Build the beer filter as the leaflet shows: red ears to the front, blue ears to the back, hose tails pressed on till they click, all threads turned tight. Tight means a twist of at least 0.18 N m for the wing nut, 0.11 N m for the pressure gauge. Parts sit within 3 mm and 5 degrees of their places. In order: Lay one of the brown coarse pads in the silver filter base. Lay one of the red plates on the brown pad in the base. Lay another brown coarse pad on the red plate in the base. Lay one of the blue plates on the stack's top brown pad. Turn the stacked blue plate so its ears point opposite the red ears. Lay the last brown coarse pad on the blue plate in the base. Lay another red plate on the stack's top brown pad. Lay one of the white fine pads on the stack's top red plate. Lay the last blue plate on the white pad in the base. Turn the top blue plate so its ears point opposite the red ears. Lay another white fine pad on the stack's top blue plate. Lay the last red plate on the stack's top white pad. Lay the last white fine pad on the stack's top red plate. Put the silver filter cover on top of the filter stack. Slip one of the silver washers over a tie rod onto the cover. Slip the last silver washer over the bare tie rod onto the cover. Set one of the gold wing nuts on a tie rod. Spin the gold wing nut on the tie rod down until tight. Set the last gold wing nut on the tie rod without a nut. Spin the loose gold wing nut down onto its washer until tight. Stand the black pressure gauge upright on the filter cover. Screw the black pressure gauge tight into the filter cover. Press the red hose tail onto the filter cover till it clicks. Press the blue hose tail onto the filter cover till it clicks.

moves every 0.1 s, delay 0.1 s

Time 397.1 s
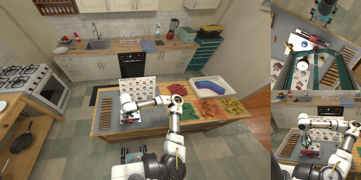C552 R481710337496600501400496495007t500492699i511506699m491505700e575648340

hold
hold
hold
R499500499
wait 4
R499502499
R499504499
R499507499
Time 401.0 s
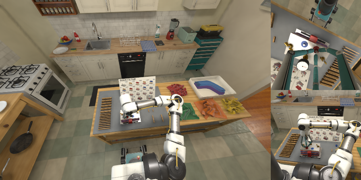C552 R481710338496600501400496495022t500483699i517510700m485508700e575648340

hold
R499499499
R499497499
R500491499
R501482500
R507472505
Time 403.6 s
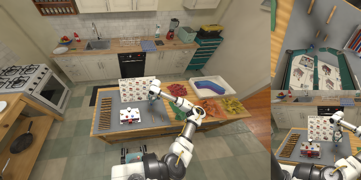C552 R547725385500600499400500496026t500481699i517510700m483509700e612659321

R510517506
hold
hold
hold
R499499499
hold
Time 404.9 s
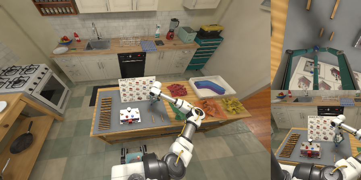C552 R549733387500600500401500515026t500481699i517510700m483509700e612662320

R498514498500516500500e500507499
R499514498500510500500
R499510499
R499506499t500502500i497498500m503499500
R499503499t500504500i495497500m505498500
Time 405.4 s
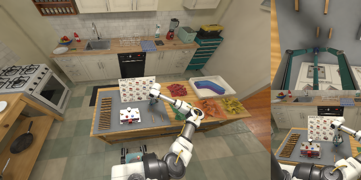C552 R549738387500600500405500530025t500481699i516510700m484509700e612664320

hold
Rt500504500i495497500m504497500
Rt500504500i495497500m504497500
Rt500504500i495497500m504497500
Rt500504501i495497500m505497500
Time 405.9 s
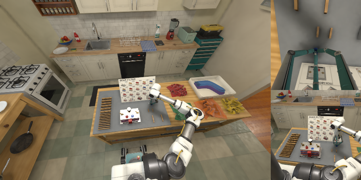C552 R549738387500600500405500530010t500487699i509505700m490505700e612664320

Rt500499501i495497500m505497500
Rt500499500i498499500m501500500
Rt500506498i493496497m507496497
Rt500511496i487493494m513493494
Rt500514495i483490492m517491492
hold
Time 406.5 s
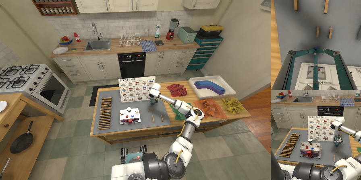C552 R549738387500600500405500530008t500489699i508504700m491505700e612664320

hold
R499498499
R499495498
R498487498
R496477496500501500500
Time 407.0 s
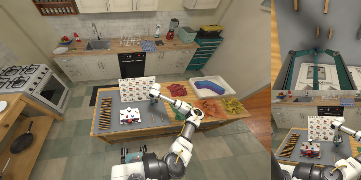C552 R549737387500600500405500530007t500489699i508505700m491505700e612664320

R490465491
R483456485500503500500
R473450477500504500500
R465448470500505500500e494479506
R459450465500505500500
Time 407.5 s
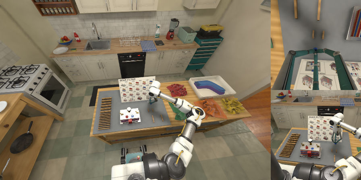C552 R542722381500600500406500533007t500489699i508505700m491505700e611658321

R456454463500505499500
R453459460500506499500
R451463458499506500500
R449468457499507500500
R448474455499507500500e477485515
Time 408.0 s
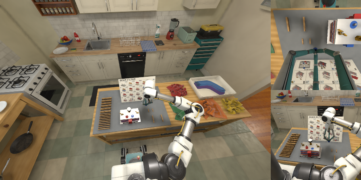C552 R525706366500600500409500541007t500489699i508505700m491505700e605651326

R446481454500507500500e473484516
R444489452500507500500
R445498453500507500500
R447506454499507501500
R453511460499507501500
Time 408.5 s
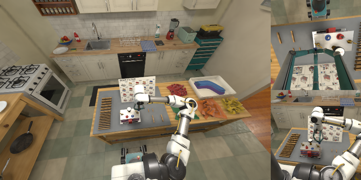C552 R505702348501600501413500549007t500489699i508505700m491505700e592646333

R462513467499506501500
R473510477
R484507486
hold
hold
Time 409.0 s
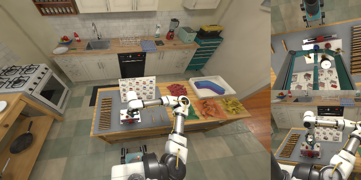C552 R495706339500600500416500554007t500489699i508505700m491505700e585647337

hold
hold
R499500498501500501500
R499501498501500502500
R498503497502500503500
R498504497502500504500
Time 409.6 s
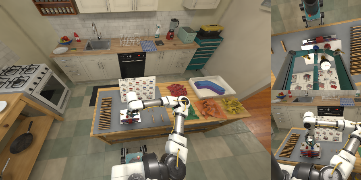C552 R494707339498600501416498554007t500489699i508505700m491505700e586648336

R498504498
R499504498
R499503499
R499503498
R499503499
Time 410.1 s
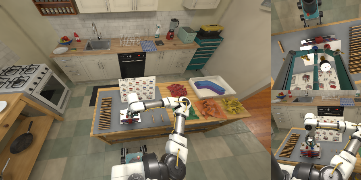C552 R494709339496600502416495554007t500489699i508505700m491505700e587649336

R499504499
hold
hold
hold
hold
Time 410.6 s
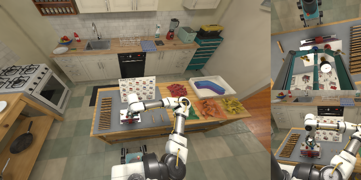C552 R494710339496600502416495554007t500489699i508505700m491505700e587650336

R499502498
R499505498
R499508498
R499509498
R499510498
R499514499
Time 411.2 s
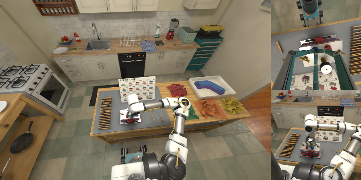C552 R494711339495600502416495554007t500489699i508505700m491505700e587651336

R499516499
R499517499
hold
hold
hold
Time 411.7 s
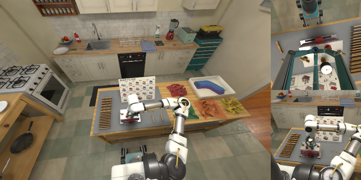C552 R493712341495600503416494554008t500489698i508505699m490505699e587652338

R499511499t500511497i485491494m516491494
R499505498t500509498i488493495m513493496
R499499498t500507499i490494497m511494497
R499494498t500506499i491495497m509495497e504493498
R499493498500500500500t500505499i492495497m508496497
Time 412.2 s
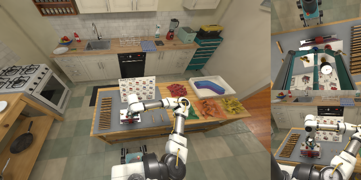C552 R494711339496600502416495554008t500489699i508505700m490505700e587651336

Rt500504499i493496497m507496498
Ri494496498
R499496498t500503499i496497499m504497499
Ri497497499
hold
Rt500502500i498498499m503498499
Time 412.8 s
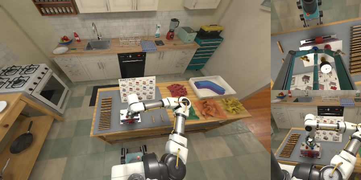C552 R494711339495600502416495554006t500489699i507504700m491505700e588650335

Rt500501500i499499500m501499500
Rt500499500i501500500m499500500
Ri501501500m499501500
Rt500498499i502501499m499501499
Rt500497500i502501500m498501500
Rt500494500i506504500m495503500
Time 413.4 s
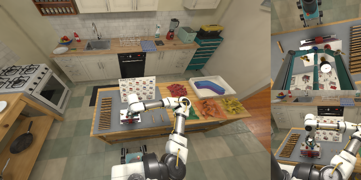C552 R494710339495600502416495554011t500486699i509505700m489506700e588649336

Rt500494500i508505500m494504500
Rt500496500
Rt500499500
Ri501500500
R499499499
R499497499
R499492499
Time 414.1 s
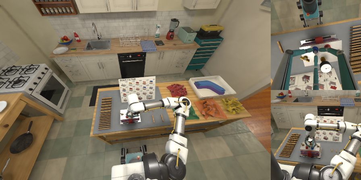C552 R494710339495600502416495554025t500481699i517510700m483510700e588649336

R499484499t500497501i502501500m498501500
R499472499t500492501i507504500m493504500
R501462499t500487500i512507500m488507500
R508458502t500486500i513507500m487507500
R518460505
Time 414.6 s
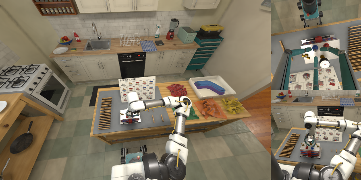C552 R494702339495600502416495554046t500470700i525515700m475515700e588644335

R532470510t500496500
R545480514
R555489517
R559494518
R559497518
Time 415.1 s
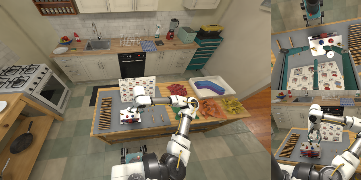C552 R509692344495600502416495554060t500464700i532518700m468518700e602643328

R555498517e542508470
R544498514e533505475
R532498510
R518498506
hold
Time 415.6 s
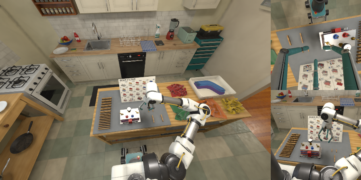C552 R527692351495600502416495554060t500464700i532518700m468518700e613644319

R502499500
hold
hold
hold
hold
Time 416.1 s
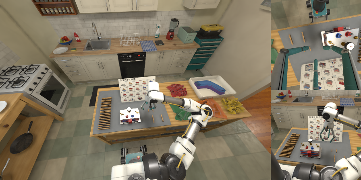C552 R528691351495600502416495554060t500464700i532518700m468518700e613644319

hold
hold
hold
hold
hold
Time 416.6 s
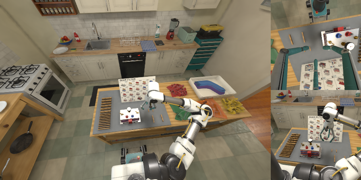C552 R528692351495600502416495554060t500464700i532518700m468518700e613644319

done
